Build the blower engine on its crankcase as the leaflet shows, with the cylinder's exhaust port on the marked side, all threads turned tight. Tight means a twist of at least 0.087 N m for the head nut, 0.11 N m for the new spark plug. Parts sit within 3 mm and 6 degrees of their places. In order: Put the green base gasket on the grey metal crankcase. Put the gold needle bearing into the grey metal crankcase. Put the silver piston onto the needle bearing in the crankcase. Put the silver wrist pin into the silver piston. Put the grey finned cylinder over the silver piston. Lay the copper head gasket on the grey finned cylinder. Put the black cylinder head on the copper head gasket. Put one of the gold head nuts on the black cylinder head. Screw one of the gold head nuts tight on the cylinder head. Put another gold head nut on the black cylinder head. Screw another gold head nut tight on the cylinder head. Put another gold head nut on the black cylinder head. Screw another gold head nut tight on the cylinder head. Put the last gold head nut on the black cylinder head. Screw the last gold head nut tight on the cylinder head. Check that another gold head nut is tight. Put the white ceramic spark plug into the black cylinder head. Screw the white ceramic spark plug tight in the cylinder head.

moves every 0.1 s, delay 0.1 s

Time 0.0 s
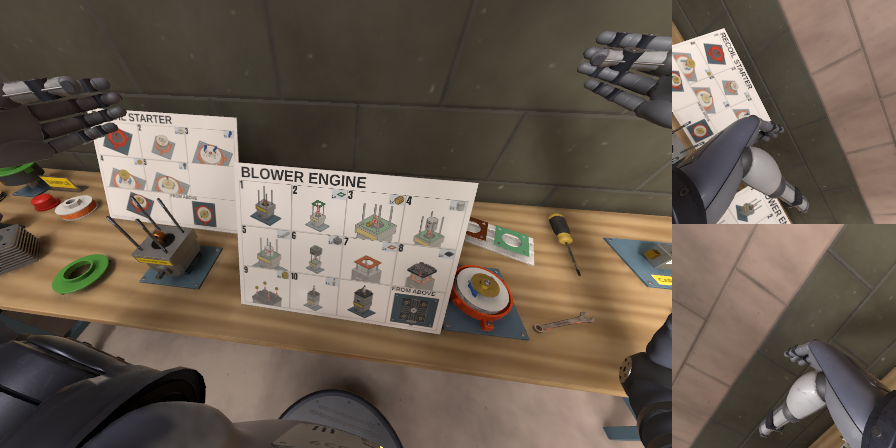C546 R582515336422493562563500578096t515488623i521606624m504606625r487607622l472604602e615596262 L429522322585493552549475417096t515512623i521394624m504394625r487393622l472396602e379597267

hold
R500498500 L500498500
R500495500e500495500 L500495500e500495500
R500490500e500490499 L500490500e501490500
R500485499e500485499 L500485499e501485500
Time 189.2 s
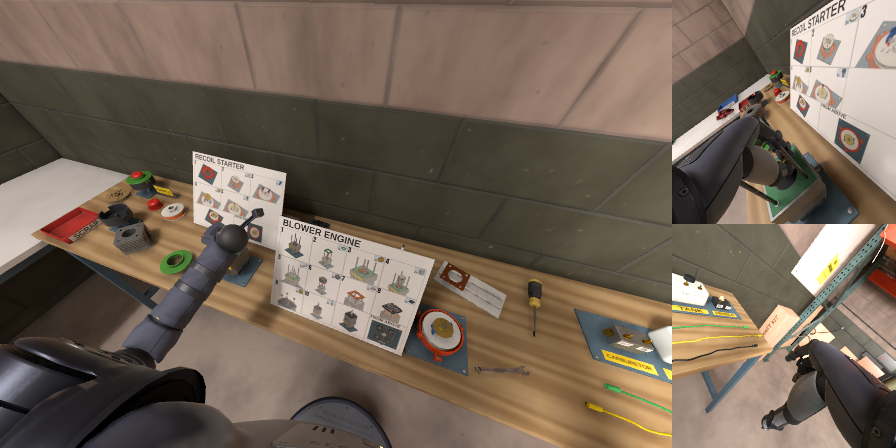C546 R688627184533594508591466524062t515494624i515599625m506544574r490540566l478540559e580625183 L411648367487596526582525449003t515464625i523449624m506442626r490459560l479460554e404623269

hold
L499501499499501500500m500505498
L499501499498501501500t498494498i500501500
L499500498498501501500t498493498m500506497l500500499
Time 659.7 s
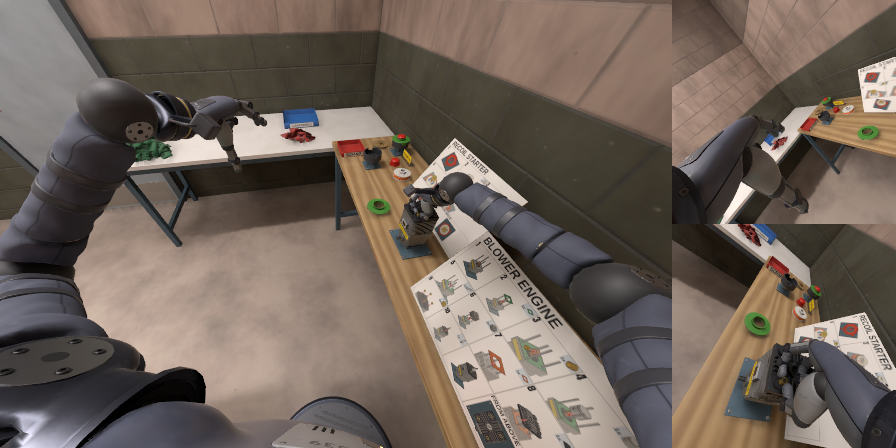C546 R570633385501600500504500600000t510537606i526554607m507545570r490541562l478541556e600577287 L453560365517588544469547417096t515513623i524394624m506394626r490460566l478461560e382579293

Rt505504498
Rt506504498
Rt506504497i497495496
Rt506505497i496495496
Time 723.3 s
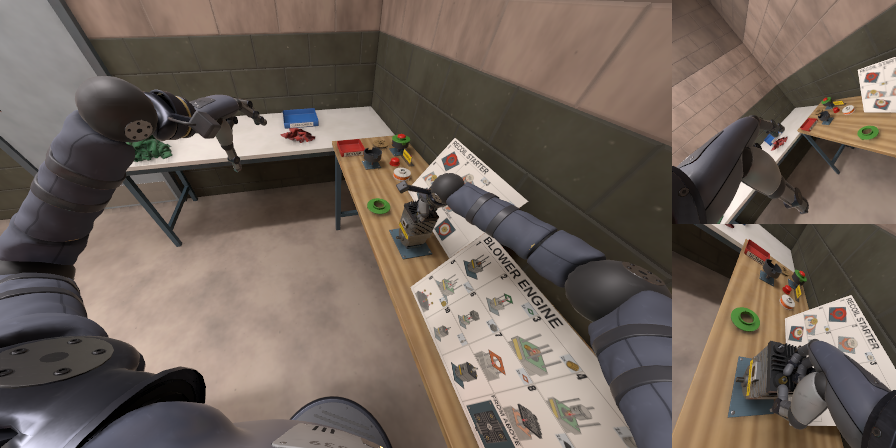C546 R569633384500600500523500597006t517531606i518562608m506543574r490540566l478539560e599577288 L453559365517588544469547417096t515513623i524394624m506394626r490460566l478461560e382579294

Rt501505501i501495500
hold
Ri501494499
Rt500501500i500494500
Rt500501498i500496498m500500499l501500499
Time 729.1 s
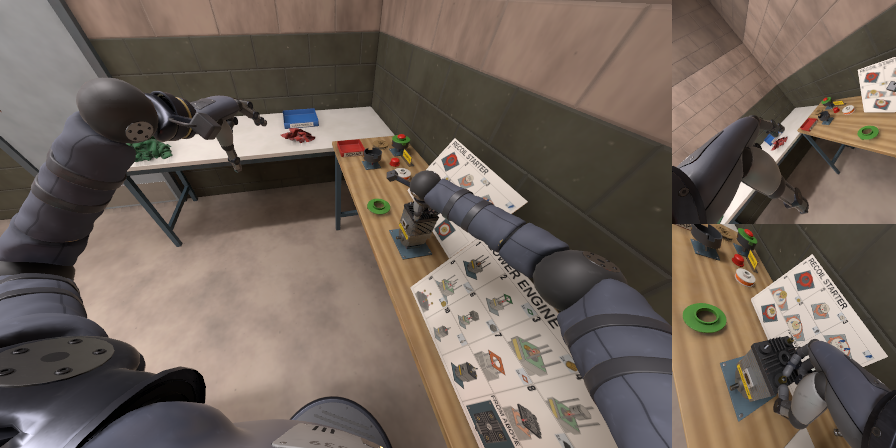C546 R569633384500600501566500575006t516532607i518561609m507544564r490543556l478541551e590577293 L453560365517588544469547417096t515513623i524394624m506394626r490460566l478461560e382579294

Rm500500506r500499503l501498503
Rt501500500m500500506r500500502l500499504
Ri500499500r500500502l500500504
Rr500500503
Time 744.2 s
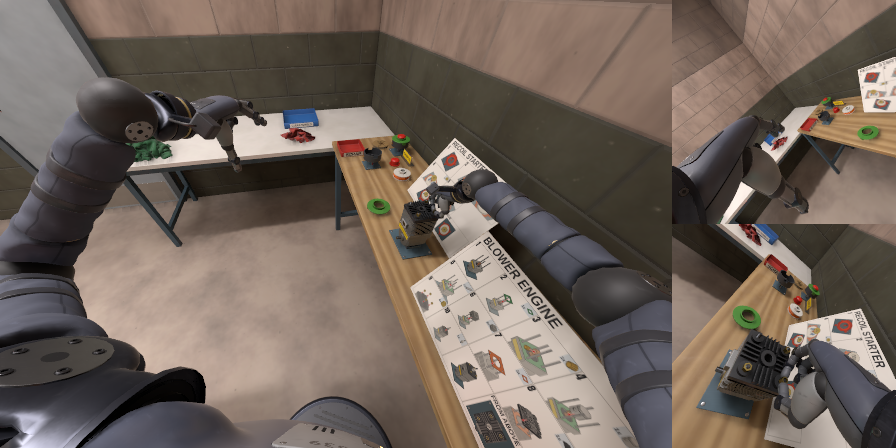C546 R584633388500600500499500600000t517535607i520555608m507545569r490542561l478541556e601578286 L453560365517588544469547417096t515513623i524394624m506394626r490460566l478461560e382579293

Rt502498500i499505500
Rt501497500i499505500
Rt498499499i502503500
Rt494500500i506500500r500500501
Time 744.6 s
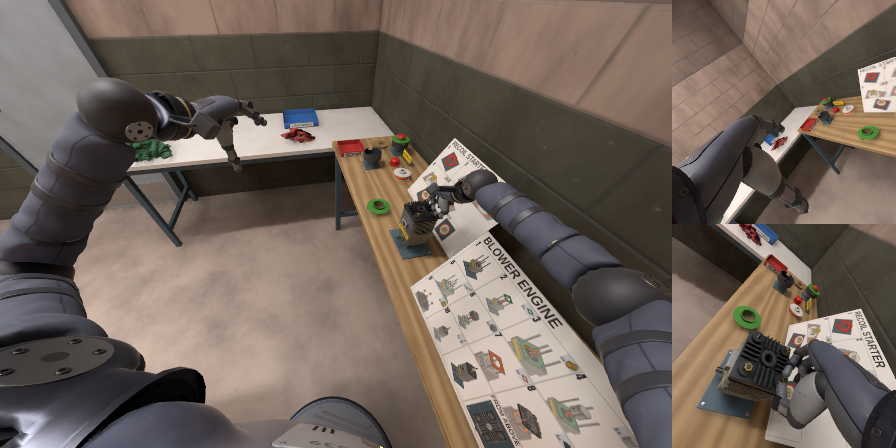C546 R584633388500600500499500600004t519533607i519559608m507545569r490542561l478541556e601578286 L453560365517588544469547417096t515513623i524394624m506394626r490460566l478461560e382579294

R500500500t491501500i509498500
Rt491502500i507497500
Rt496503499i503496499
Rt501506499i498494498
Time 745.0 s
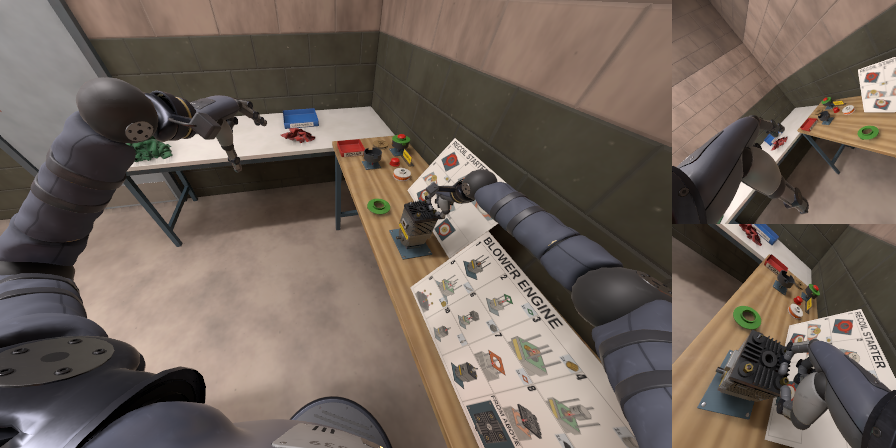C546 R583633388500600500499500600004t511533607i527558608m507545569r490542562l478541556e601578286 L453560365517588544469547417096t515513623i524394624m506394626r490460566l478461560e382579293

Rt505508498i496492497
Rt506506499i496493498
hold
Ri497496498
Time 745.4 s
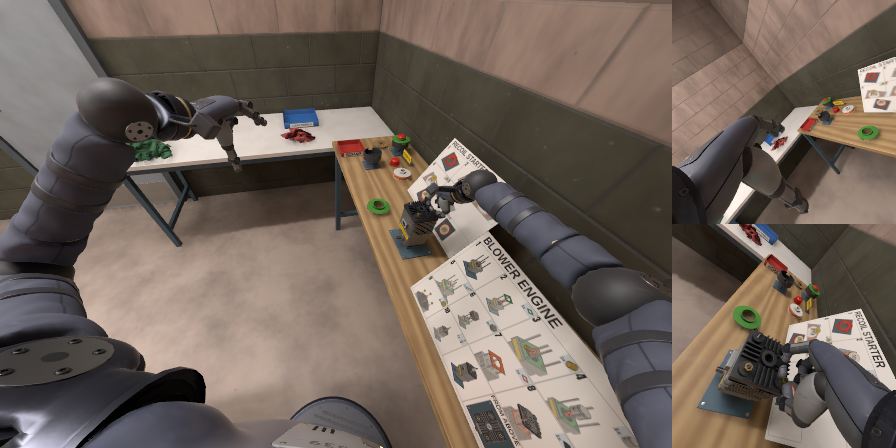C546 R583633388500600500499500600000t511537606i526553607m507545569r490542562l478541556e601578286 L453560365517588544469547417096t515513623i524394624m506394626r490460566l478461560e382579294

Rt505505498i496497498
Rt506505497i496497497
Rt506505497i496497497
Rt506505497i497496497
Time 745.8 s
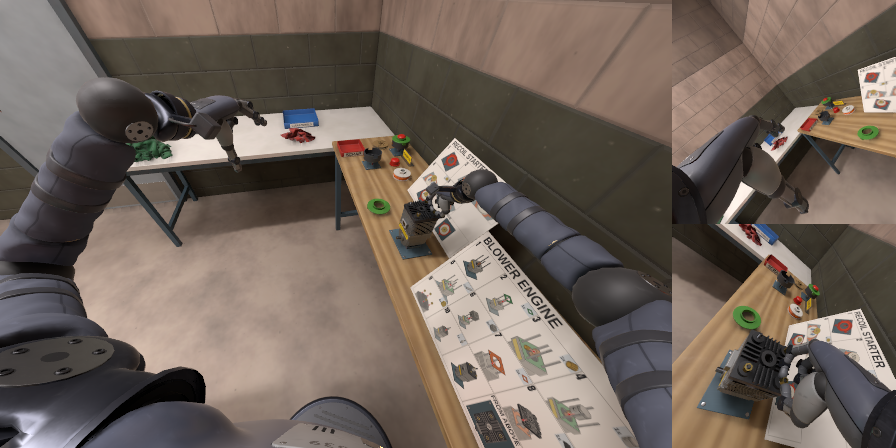C546 R584633388500600500499500600000t513536607i523554608m507545569r490542562l478541556e601578286 L453560365517588544469547417096t515513623i524394624m506394626r490460566l478461560e382579294

hold
Rt505506497
Rt502500499i499501500
Rt502498499i499503500
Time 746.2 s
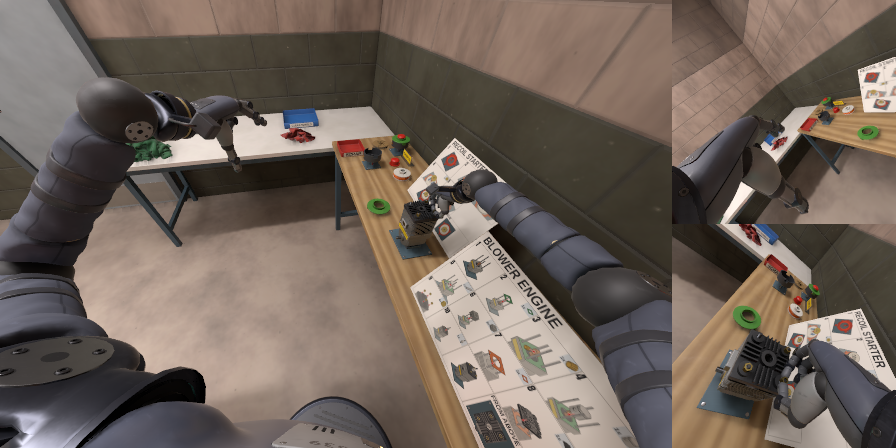C546 R583633388500600500499500600000t518535607i519555608m507545569r490542562l478541556e601578286 L453560365517588544469547417096t515513623i524394624m506394626r490460566l478461560e382579293

Rt502497499i499505500
Rt500498500i501504500
Rt495500500i504502500
Rt491501500i508499500
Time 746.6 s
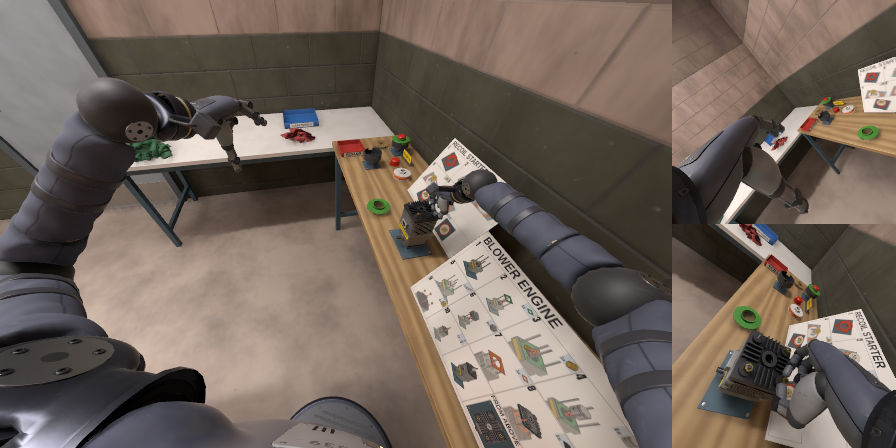C546 R583633388500600500499500600005t520532606i519560608m507545569r490542562l478541556e601578286 L453560365517588544469547417096t515513623i524394624m506394626r490460566l478461560e382579293

Rt490502500i508497500
Rt494503500i505496500
Rt499505500i500494499
Rt504507499i497493498
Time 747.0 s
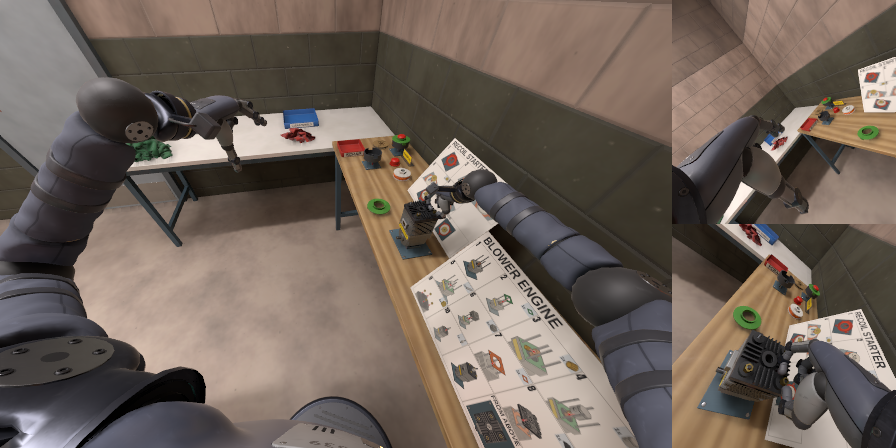C546 R583633388500600500499500600003t509534606i527558608m507545569r490542562l478541556e601578286 L453560365517588544469547417096t515513623i524394624m506394626r490460566l478461560e382579294

Rt505508498i495492497
Rt505505498i496495498
Rt505505498
Rt505504498
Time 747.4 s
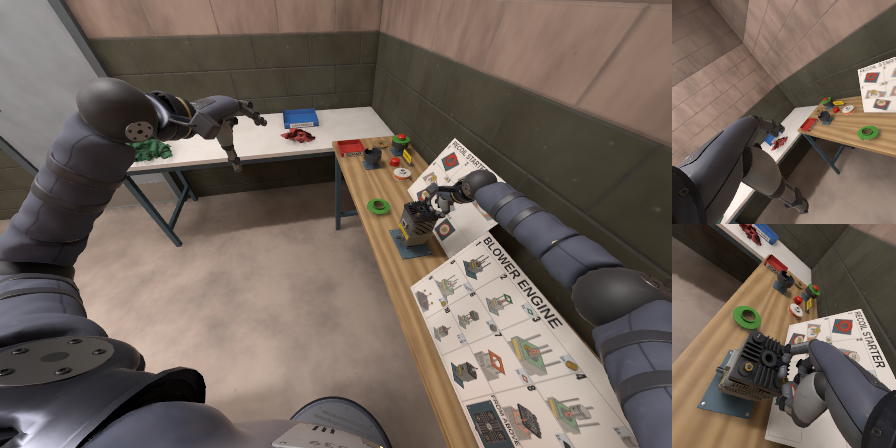C546 R583633388500600500499500600000t511537607i525553608m507545569r490542562l478541556e601578286 L453560365517588544469547417096t515513623i524394624m506394626r490460566l478461560e382579294

Rt506504497i498496497
Rt506505497i497496497
Rt506505497
Rt505506497i497496497
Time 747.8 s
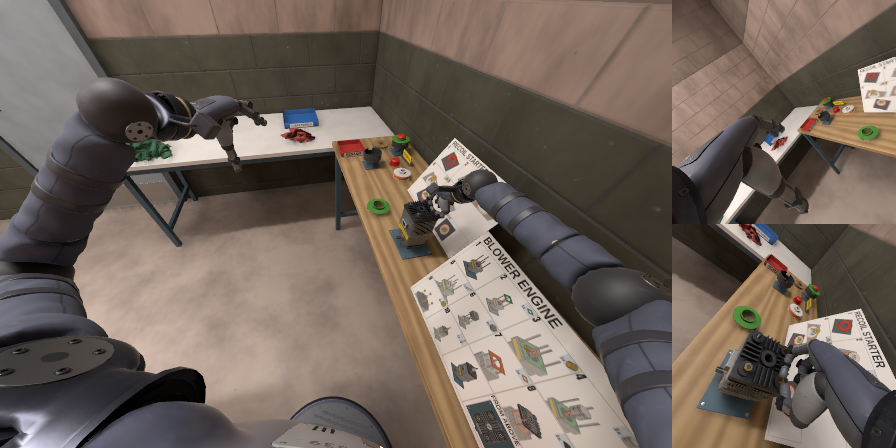C546 R584633388500600500499500600000t514535607i523554608m507545569r490542562l478541556e601578286 L453560365517588544469547417096t515513623i524394624m506394626r490460566l478461560e382579293

Rt505506497
hold
Rt502499499i499502500
Rt501498499i499505500
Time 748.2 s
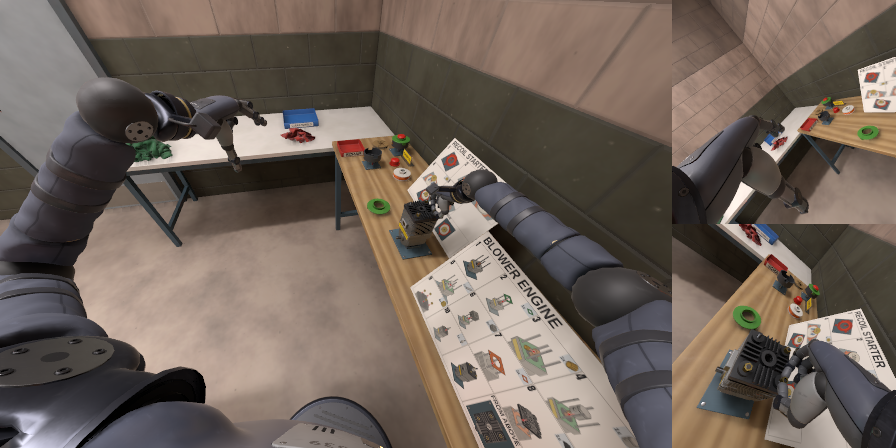C546 R584633388500600500499500600000t518535607i519555608m507545569r490542562l478541556e601578286 L453560365517588544469547417096t515513623i524394624m506394626r490460566l478461560e382579293

Rt501498499
Rt498499500i503503500
Rt493500500i507500500
Rt490501500i509498500
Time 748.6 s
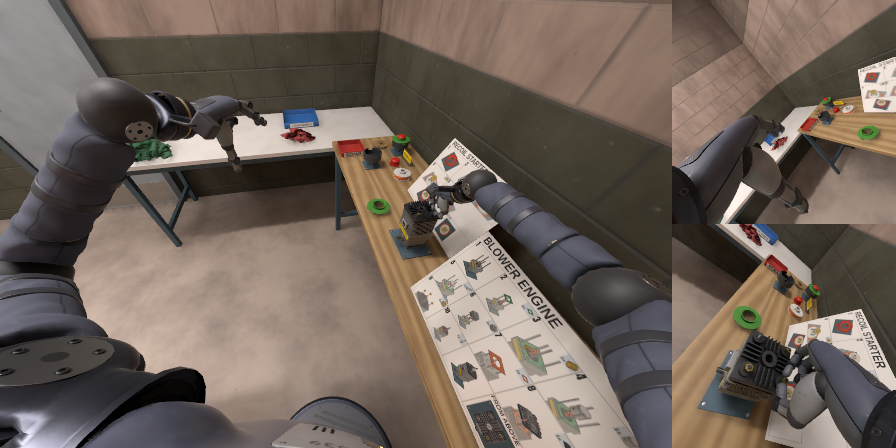C546 R583633388500600500499500600005t519533606i519560608m507545569r490542562l478541556e601578286 L453560365517588544469547417096t515513623i524394624m506394626r490460566l478461560e382579294

Rt491502500i506496500
Rt497504500i502495499
Rt502506499i498493498
Rt505508498i495492497
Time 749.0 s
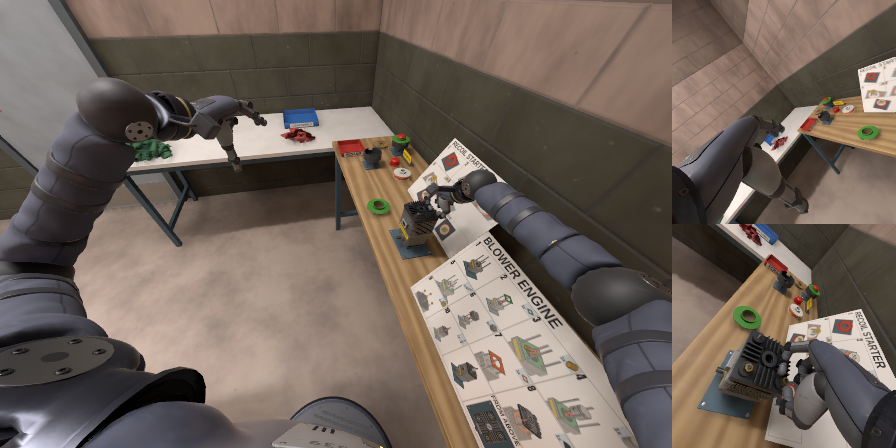C546 R583633388500600500499500600001t509534606i527556608m507545569r490542562l478541556e601578286 L453560365517588544469547417096t515513623i524394624m506394626r490460566l478461560e382579293

Rt506506499
hold
R500500500i497496498
Rt505505497
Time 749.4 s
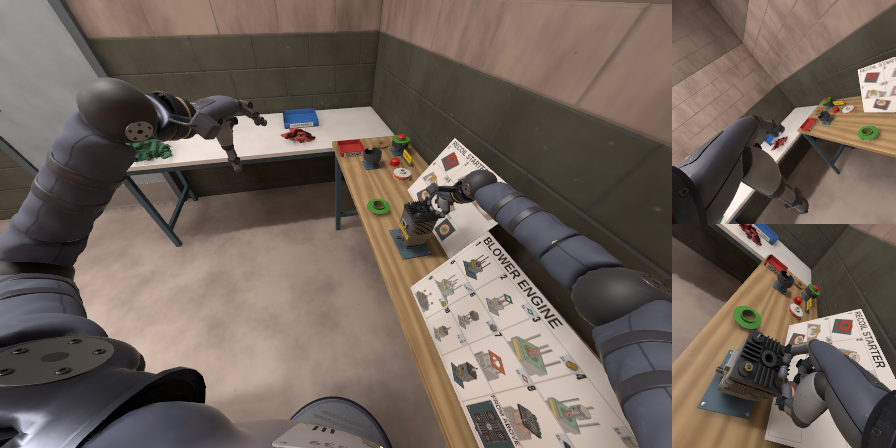C546 R583633388500600500499500600000t512537607i525553608m507545569r490542562l478541556e601578286 L453560365517588544469547417096t515513623i524394624m506394626r490460566l478461560e382579294

Rt506505497i497496497
Rt506505497i497496497
Rt506505497
Rt505506497
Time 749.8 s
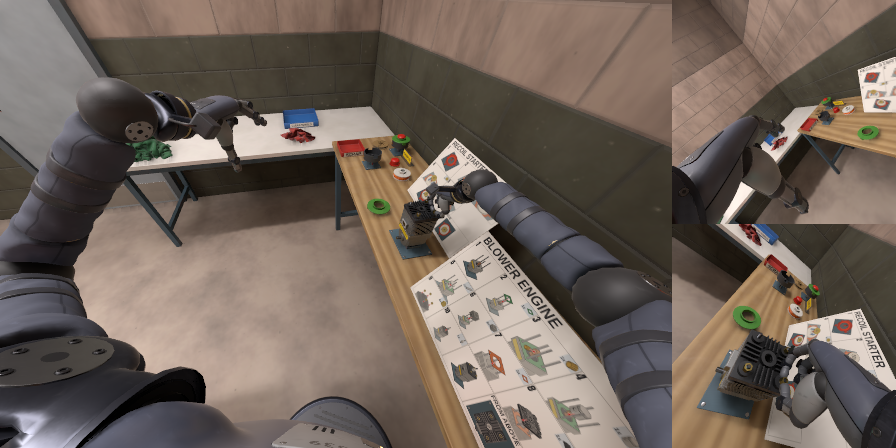C546 R584633388500600500499500600000t515536607i522554608m507545569r490542562l478541556e601578286 L453560365517588544469547417096t515513623i524394624m506394626r490460566l478461560e382579293

Ri499495497
Rt502499500i499501500
Rt502498499i499504500
Rt502497499i500505500
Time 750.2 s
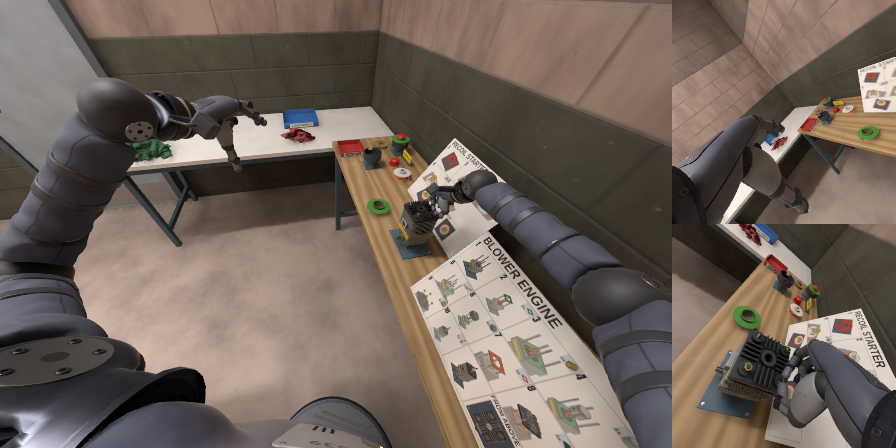C546 R584633388500600500499500600000t518535607i519555608m507545569r490542562l478541556e601578286 L453560365517588544469547417096t515513623i524394624m506394626r490460566l478461560e382579293

Rt499498499i501504499
Rt495500500i505501500
Rt491501500i508498500
Rt491502500i508497500
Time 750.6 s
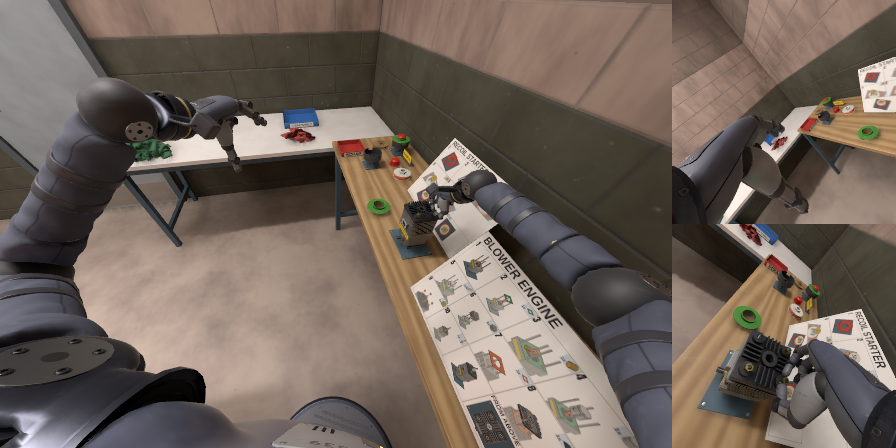C546 R583633388500600500499500600006t517532606i520560607m507545569r490542562l478541556e601578286 L453560365517588544469547417096t515513623i524394624m506394626r490460566l478461560e382579293

Rt494503500i504496500
Rt500505500i499494499
Rt504507499i496492498
Rt505508498i495492497
